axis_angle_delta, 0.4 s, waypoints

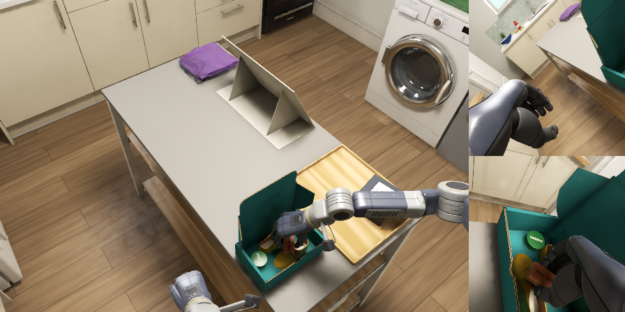R 519 -23 57, 0 0 -100, 66 75 0, 31, tips 14 19 125, 21 65 126, 5 66 126, -13 65 122, -28 60 109. L 499 297 191, 17 -4 -99, -96 20 -17, 24, tips 15 -27 124, 21 -67 126, 4 -66 125, -12 -67 122, -27 -69 109. Base. Camera 162 429 1111, 53 -38 -76, -59 -81 0

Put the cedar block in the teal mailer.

right position: 0.0 0.0 0.1; gripper: 4.3; thumb: 0.1 -0.1 -0.1; index: 0.0 0.9 -0.1; middle: 0.0 0.9 -0.1; ring: 0.0 0.9 0.0; little: 0.1 1.5 0.0
left position: 0.0 0.0 0.0; thumb: 0.0 -0.1 0.0; index: -0.1 0.0 -0.1; middle: 0.0 0.0 0.0; little: 0.0 0.0 0.0
base: 0.0 0.0 0.0
